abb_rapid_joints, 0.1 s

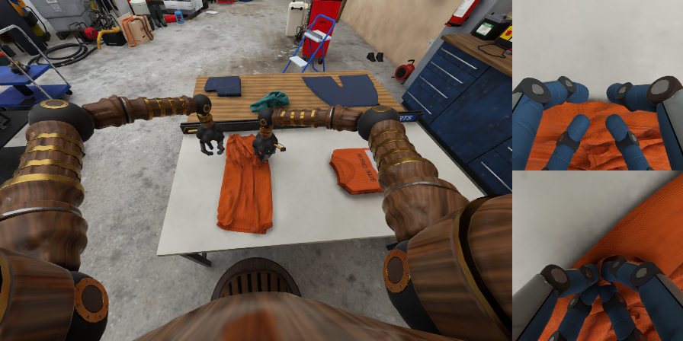R joints 28 80 -108 83 82 -71 -34, 735 -109 41, 0 0 -100, -3 100 0, 0, tips 0 -9 180, 14 2 180, -1 11 182, -12 4 180. L joints 31 89 -111 82 92 -69 -83, 765 166 102, 0 0 -100, 69 73 0, 36, tips 0 28 179, 27 0 179, 0 -28 179, -27 0 179. Torso joints 402. Base. Head -5 55. Camera 112 -6 815, 57 -5 -82, -9 -100 0
T_ROB_R: MoveAbsJ [28.2,80.0,-108.2,82.5,81.7,-70.7,-34.4], vmax, fine, tool0;
T_ROB_R: g_MoveTo 0.1;
T_ROB_R: Set_thumb [0.0,-9.0,179.5];
T_ROB_R: Set_index [14.0,2.1,179.8];
T_ROB_R: Set_middle [-1.3,10.8,181.6];
T_ROB_R: Set_ring [-12.4,3.5,180.0];
T_ROB_L: MoveAbsJ [31.2,88.9,-111.0,82.1,91.7,-68.7,-82.6], vmax, fine, tool0;
T_ROB_L: g_MoveTo 35.9;
T_ROB_L: Set_thumb [0.0,27.8,179.0];
T_ROB_L: Set_index [27.3,-0.2,178.6];
T_ROB_L: Set_middle [-0.4,-27.6,178.9];
T_ROB_L: Set_ring [-27.3,-0.1,178.6];
Set_torso [401.6];
Set_base [0.0,0.0,0.0];
Set_head [-5.0,54.9];

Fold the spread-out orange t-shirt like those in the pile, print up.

T_ROB_R: MoveAbsJ [28.4,81.4,-107.7,83.0,83.0,-71.3,-34.6], vmax, fine, tool0;
T_ROB_R: g_MoveTo 0.0;
T_ROB_R: Set_thumb [0.0,23.7,155.7];
T_ROB_R: Set_index [-31.4,-0.4,142.7];
T_ROB_R: Set_middle [-0.2,-36.0,140.0];
T_ROB_R: Set_ring [32.4,-0.3,141.9];
T_ROB_L: MoveAbsJ [31.1,88.9,-111.0,82.1,91.6,-68.7,-82.5], vmax, fine, tool0;
T_ROB_L: g_MoveTo 36.4;
T_ROB_L: Set_thumb [0.0,27.5,179.3];
T_ROB_L: Set_index [27.6,-0.2,178.8];
T_ROB_L: Set_middle [-0.4,-28.0,179.0];
T_ROB_L: Set_ring [-27.7,-0.1,178.7];
Set_base [0.1,0.0,0.0];
Set_head [-5.1,55.0];
